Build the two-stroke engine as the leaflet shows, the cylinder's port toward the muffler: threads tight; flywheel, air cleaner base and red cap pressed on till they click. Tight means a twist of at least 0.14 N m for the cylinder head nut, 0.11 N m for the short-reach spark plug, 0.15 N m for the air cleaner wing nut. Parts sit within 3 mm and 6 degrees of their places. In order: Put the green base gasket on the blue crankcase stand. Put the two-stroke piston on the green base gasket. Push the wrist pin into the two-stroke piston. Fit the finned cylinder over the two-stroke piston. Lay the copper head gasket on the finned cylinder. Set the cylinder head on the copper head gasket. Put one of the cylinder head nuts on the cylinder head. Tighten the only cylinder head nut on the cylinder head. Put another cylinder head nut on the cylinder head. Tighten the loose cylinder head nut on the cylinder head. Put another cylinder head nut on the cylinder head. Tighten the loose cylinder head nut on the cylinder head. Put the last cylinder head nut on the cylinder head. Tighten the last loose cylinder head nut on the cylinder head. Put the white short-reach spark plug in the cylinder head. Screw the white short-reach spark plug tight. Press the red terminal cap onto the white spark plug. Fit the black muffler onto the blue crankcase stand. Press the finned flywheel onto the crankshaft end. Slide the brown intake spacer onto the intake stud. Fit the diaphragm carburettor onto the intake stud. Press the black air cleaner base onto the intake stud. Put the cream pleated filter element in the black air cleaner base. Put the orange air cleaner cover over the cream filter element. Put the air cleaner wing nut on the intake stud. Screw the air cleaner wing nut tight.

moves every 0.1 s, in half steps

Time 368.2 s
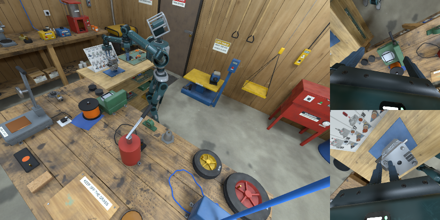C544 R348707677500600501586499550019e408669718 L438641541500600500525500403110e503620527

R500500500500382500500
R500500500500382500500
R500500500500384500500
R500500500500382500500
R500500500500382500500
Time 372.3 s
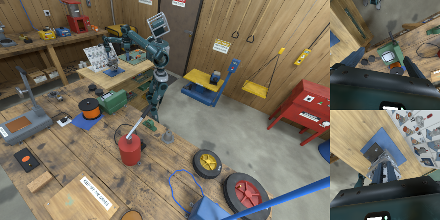C544 R348710677500600500466500594012e408668719 L438641541500600500525500403110e503620527

R498500499501618503500
R498500499499618502500
R498500499500618500500
R498500499500618500500
R498500499499618502500
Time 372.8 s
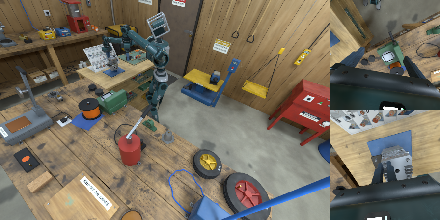C544 R348710677501600501568499573012e408670718 L438641541500600500525500403110e503620527

R498500499499616502500
R498500499500616500500
R498500499500618500500
R498500499500618500500
R498500499499618502500
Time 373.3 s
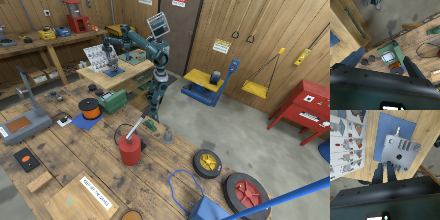C544 R348711677500600501597500474012e408673717 L438641541500600500525500403110e503620527

R498500499499610502500
R498500499500568500500
R498500499500526500500
hold
hold
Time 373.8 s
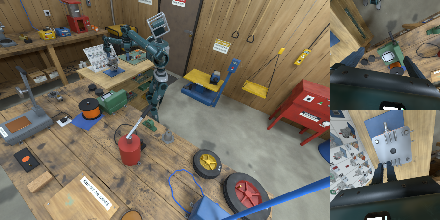C544 R348711677500600501578500437012e408674717 L438641541500600500525500403110e503620527

R498500499500500500510
R498500499500500500506
hold
hold
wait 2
R502476501
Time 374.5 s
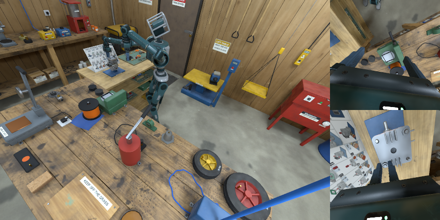C544 R348711677500600501578500437018e408674716 L438641541500600500525500403110e503620527

R501454504
R498448518500496500500
R498464541500494500500e499488516
R496482574500492500500
R495500601500486500507
